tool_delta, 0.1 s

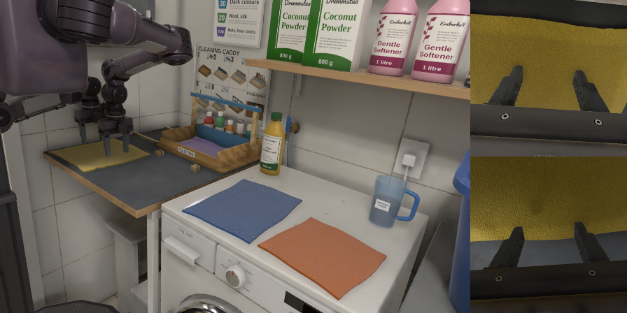R -392 430 1122, 0 100 -1, 63 0 78, 62. L -519 430 1228, 0 100 0, 63 0 77, 63. Base. Camera 1321, 3 35 94, 100 -8 0

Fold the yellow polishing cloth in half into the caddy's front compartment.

R502498513 L502497513 B500500500
